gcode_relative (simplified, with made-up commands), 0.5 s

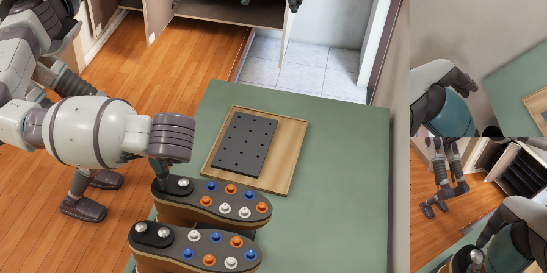R 625 -610 199, 1 1 -100, -41 91 0, 16, tips 21 32 153, 23 84 155, 9 54 92. L 760 -25 347, 0 0 -100, -100 0 0, 119, tips 22 14 152, 30 -130 154, 6 -130 154. Base. Camera 922 -1331 1052, -19 70 -69, 97 26 0

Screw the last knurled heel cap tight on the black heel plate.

T1 G91 G1 X-0.7 Y1.0 Z-1.7 A-0.3 B-0.1 C17.4 S11.0
T1 M100 (thumb) -0.1 4.8 -0.2
T1 M100 (index) 0.0 -3.6 -0.3
